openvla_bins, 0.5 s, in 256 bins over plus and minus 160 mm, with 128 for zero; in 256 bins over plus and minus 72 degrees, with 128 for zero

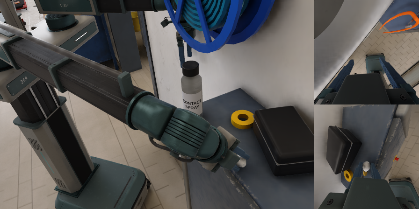R 189 131 598, 60 35 72, -60 79 11, 24. L 121 -188 1079, 13 77 63, -38 62 -68, 80. Camera 1755, -14 -77 -63

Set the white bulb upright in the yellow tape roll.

123 82 121 118 135 83 65 126 128 128 128 128 128 255
